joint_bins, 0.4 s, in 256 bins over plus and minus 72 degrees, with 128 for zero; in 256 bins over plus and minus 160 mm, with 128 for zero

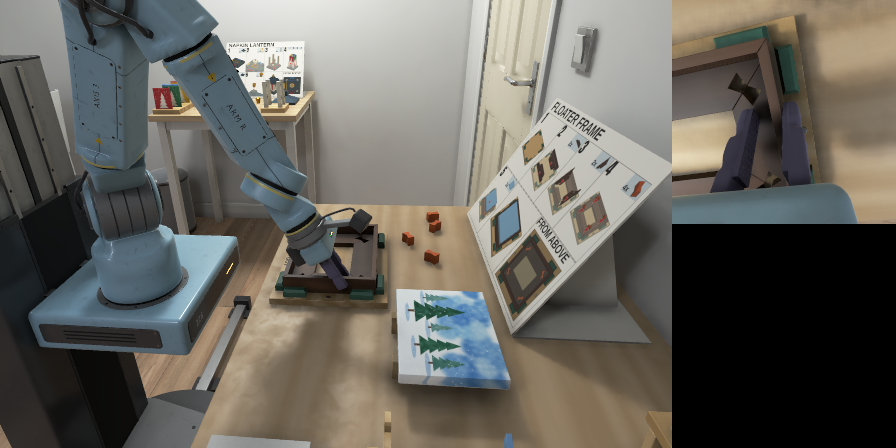R joints 52 26 46 143 -139 19 -68, 455 -77 839, 50 -1 -87, 1 -100 2, 22. Torso joints 423. Camera 525 -696 1249, -11 89 -44, 99 11 -3

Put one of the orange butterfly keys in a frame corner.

129 127 127 128 129 126 128 81 128
